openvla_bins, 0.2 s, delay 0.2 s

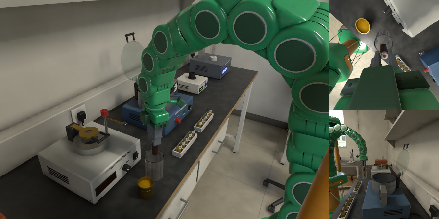R -34 102 811, -3 87 49, -50 -44 75, 22. Camera 653, 2 -87 -49

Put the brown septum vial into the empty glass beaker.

127 143 135 128 128 128 44
